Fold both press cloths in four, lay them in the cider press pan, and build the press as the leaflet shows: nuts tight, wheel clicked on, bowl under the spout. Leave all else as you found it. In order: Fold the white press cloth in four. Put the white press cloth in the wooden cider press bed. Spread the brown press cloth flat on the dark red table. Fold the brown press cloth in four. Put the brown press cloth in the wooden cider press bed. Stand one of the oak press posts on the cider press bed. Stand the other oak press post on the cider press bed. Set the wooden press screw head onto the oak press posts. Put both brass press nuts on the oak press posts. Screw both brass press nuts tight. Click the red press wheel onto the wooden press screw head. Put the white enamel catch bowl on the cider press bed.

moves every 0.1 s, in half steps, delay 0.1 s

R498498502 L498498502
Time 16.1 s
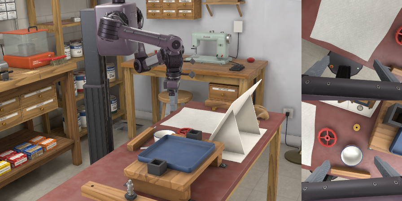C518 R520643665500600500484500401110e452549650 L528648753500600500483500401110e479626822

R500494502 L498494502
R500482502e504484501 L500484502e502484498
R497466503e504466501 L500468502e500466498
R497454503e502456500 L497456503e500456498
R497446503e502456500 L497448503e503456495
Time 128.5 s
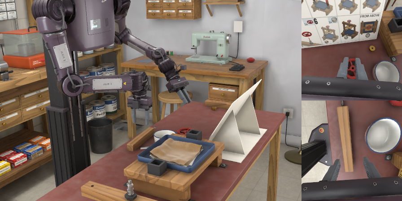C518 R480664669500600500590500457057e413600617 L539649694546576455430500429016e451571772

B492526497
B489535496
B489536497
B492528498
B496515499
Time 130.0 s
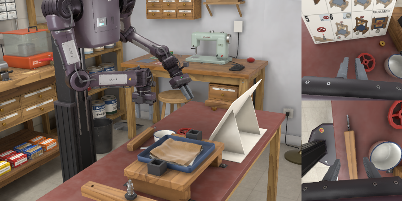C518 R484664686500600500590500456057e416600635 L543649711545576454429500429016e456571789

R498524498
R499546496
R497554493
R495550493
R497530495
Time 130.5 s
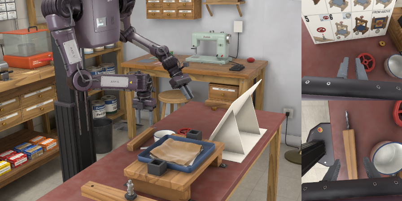C518 R484673685500600499590500456057e420599631 L543649711545576454429500429016e456571789

hold
hold
hold
hold
hold
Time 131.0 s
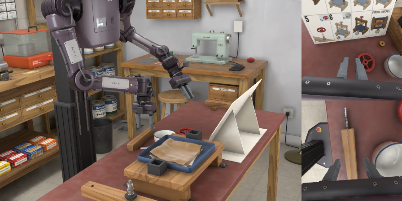C518 R484677685500600500590500456057e421599630 L543649711545576454429500429016e456571789

R495520503
R493542505
R495548503
R498544502
R498534500
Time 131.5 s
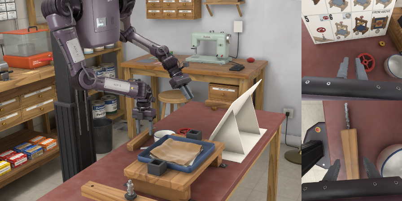C518 R483686685500600499590500456057e424598629 L543649710545576454429500429016e456571789

R496526499
R496514499
hold
hold
R498498500502500500460
R498498500502500500460
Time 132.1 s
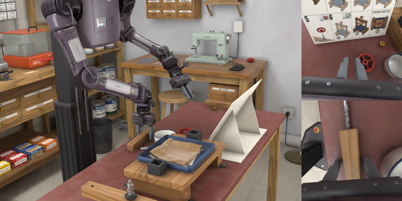C518 R483691685500600500590500456057e426597630 L543649710545576454429500429016e456571789

R498498500500500500460
hold
R498500500500500500460
R498500500500500500466
hold
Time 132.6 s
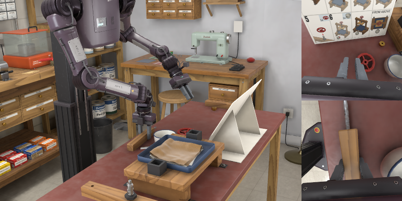C518 R483690685500600500590500456034e426597630 L543649710545576454429500429016e456571789

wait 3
R498468500
R499434496500500498500
R504424482501506496500
R510426465504516493500
R517430444507526487500
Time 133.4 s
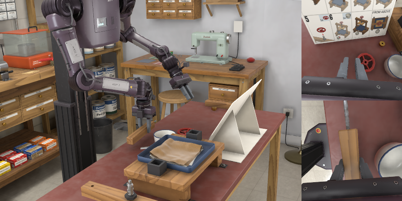C518 R484679684501600501589499454034e421598628 L543649711545576454429500429016e456571789

R522434429510532484500
R524434423510534484500
R524434421510534484500
R520434421508534483500
R519434418508536483500
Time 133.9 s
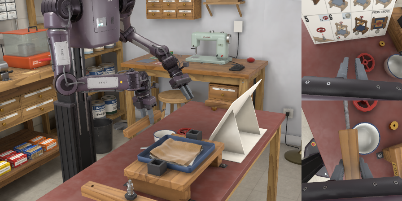C518 R490661665517598508571493430034e405600620 L543649710545576454429500429016e456571789

R517434416510536484500
R516434413510534482500
R514438411510534482500
R515442409510534484500e479500522
R515444407510534484500e490502526
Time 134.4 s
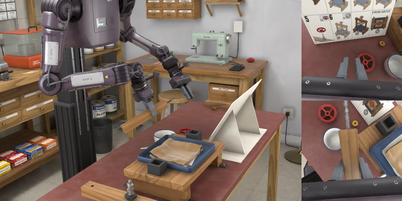C518 R496643641536593508543492410034e392599622 L543649710545576454429500429016e456571789

R516446403508534481500e494502527
R512450404507532479500
R509448406502530474500
R505450407497528467500
R503450406495524460500e422470457
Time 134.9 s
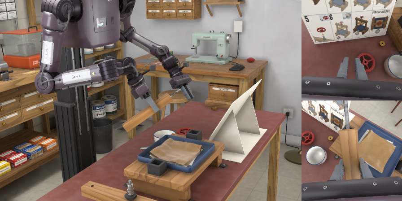C518 R500629615555584501511494401034e387598625 L543649711545576454429500429016e456571789

R503452408494522455500
R503454408494524455500
R503460406491524457500
R503466406491524457500
R501472408491524457500
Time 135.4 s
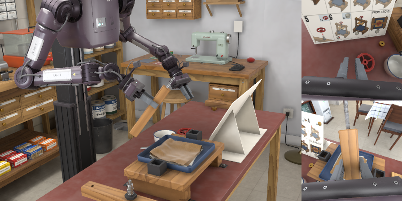C518 R501616589581555481485489402034e370592621 L543649710546576454429500429016e456571789

R497476407493526457500
R496478409493526457500
R497480413493524457500
R494488419493524459500
R494498429494522462500
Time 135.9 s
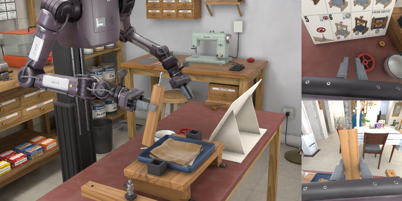C518 R501610563589518459459494409034e372594627 L543649710545576454429500429016e456571789

R496522456495514476500
R498540481
R499530496500500498500
hold
hold
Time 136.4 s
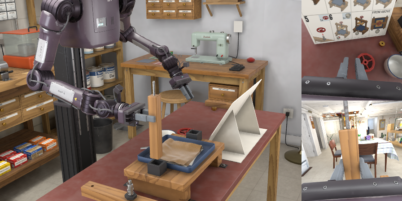C518 R501615552586500449449500414034e380597629 L543649710545576454429500429016e456571789

hold
hold
hold
R500498502
hold
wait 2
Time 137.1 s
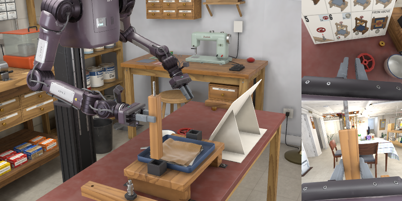C518 R501615553586500449449500414034e380597629 L543649710545576454429500429016e456571789

R494514509500502502500
R493528515
R493522511500502500500
hold
hold
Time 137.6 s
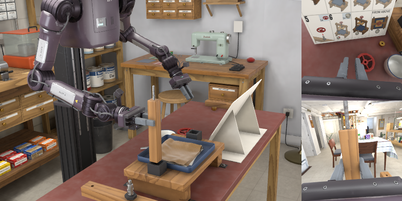C518 R500620555585501448448500415034e380597631 L543649710545576454429500429016e456571789

hold
R498500502
R498504502
R498508500
R498510500
R498510500
R498510500
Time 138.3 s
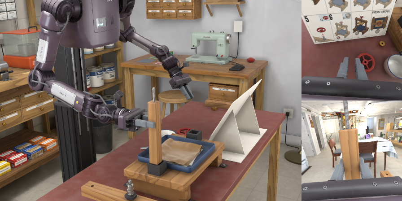C518 R500621555585500448448500415034e380597631 L543649710545576454429500429016e456571789

R496512499
R494516499
R496512499
R496510501
R496508501
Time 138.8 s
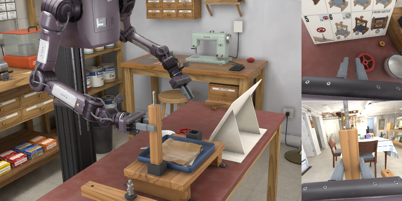C518 R501625555586500448448500414034e382597631 L543649710545576454429500429016e456571789

R496510499
R496510499
R496510499
R496510501
R496510501
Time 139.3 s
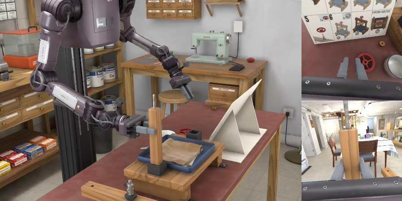C518 R501628555586500448448500414034e383598630 L543649710545576454429500429016e456571789

R496510499
R496510499
R496510499
R496510501
R496508501
